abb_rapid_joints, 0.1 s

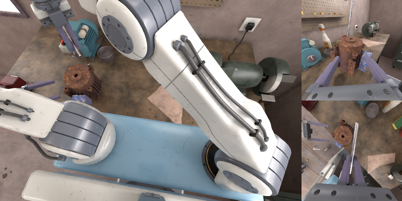R joints -62 50 43 0 88 -161, 550 298 375, 0 1 -100, 68 -73 -1, 8. L joints 84 73 81 44 95 18, 481 469 169, 62 -75 -23, -77 -64 0, 80. Torso joints 904. Camera 222 -9 726, 43 8 -90, 16 -99 -1
T_ROB_R: MoveAbsJ [-61.6,49.6,42.8,0.0,87.5,-161.3], vmax, fine, tool0;
T_ROB_R: g_MoveTo 8.3;
T_ROB_L: MoveAbsJ [84.0,73.4,81.2,44.3,95.4,18.4], vmax, fine, tool0;
T_ROB_L: g_MoveTo 79.7;
Set_torso [903.6];

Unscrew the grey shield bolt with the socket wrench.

T_ROB_R: MoveAbsJ [-61.9,47.7,46.9,-0.4,85.8,-152.1], vmax, fine, tool0;
T_ROB_R: g_MoveTo 4.1;
T_ROB_L: g_MoveTo 80.0;
